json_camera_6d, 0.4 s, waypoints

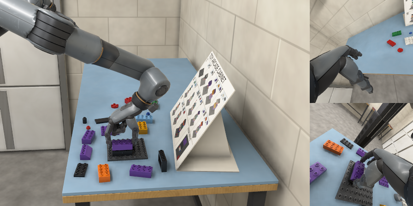R -105 124 1163, -1 92 39, -100 -2 2, 37, tips 17 10 124, 27 82 125, 6 45 64, -14 43 56. L -370 -258 1534, -2 92 39, -79 22 -57, 96, tips 17 13 122, 29 -106 123, 6 -107 125, -18 -107 121. Base. Camera 617, 2 -92 -39
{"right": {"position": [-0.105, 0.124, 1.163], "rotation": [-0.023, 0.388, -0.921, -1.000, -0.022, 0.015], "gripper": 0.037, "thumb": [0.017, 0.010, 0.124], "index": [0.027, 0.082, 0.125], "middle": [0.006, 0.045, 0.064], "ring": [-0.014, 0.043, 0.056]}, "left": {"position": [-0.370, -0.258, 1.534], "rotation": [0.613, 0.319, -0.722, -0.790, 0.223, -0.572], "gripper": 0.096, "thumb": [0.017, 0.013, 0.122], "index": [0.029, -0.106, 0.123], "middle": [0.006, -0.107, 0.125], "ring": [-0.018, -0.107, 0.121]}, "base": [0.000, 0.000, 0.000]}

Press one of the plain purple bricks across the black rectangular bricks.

{"right": {"position": [-0.105, 0.140, 1.170], "rotation": [-0.022, 0.388, -0.921, -1.000, -0.010, 0.020], "gripper": 0.021, "thumb": [0.022, 0.052, 0.113], "index": [0.024, 0.040, 0.111], "middle": [0.006, 0.045, 0.064], "ring": [-0.013, 0.043, 0.056]}, "left": {"position": [-0.369, -0.257, 1.534], "rotation": [0.613, 0.320, -0.722, -0.790, 0.223, -0.572], "gripper": 0.096, "thumb": [0.017, 0.013, 0.122], "index": [0.029, -0.106, 0.123], "middle": [0.006, -0.107, 0.125], "ring": [-0.018, -0.107, 0.121]}, "base": [0.000, 0.000, 0.001]}
